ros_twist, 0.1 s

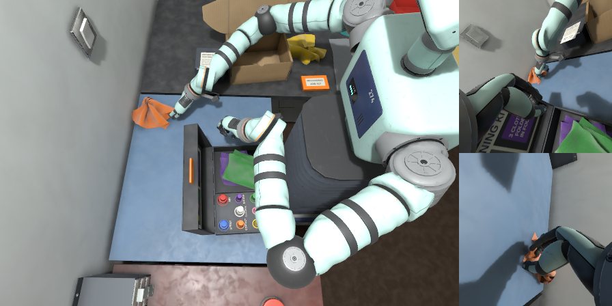R 632 -152 28, 40 -30 -87, 60 80 0, 24, tips 13 21 105, 18 57 106, 3 58 106. L 432 26 181, 7 -5 -100, -82 57 -9, 10, tips 13 -28 104, 18 -51 105, 4 -50 105. Base. Camera 450 379 870, -2 -39 -92, -100 1 2

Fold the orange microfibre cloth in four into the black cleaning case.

right_twist: {linear: {x: 0.024, y: -0.016, z: -0.021}, angular: {x: 0.00, y: 0.00, z: 0.00}}
right_gripper: {position: 0.024}
right_thumb: {thumb_x: 0.000, thumb_y: 0.000, thumb_z: 0.000}
right_index: {index_x: 0.000, index_y: 0.000, index_z: 0.000}
right_middle: {middle_x: 0.000, middle_y: 0.000, middle_z: 0.000}
left_twist: {linear: {x: 0.000, y: 0.000, z: 0.000}, angular: {x: 0.00, y: 0.00, z: 0.00}}
left_gripper: {position: 0.011}
left_thumb: {thumb_x: 0.000, thumb_y: 0.000, thumb_z: 0.000}
left_index: {index_x: 0.000, index_y: 0.000, index_z: 0.000}
left_middle: {middle_x: 0.000, middle_y: 0.000, middle_z: 0.000}
cmd_vel: {linear: {x: 0.000, y: 0.000}, angular: {z: 0.00}}
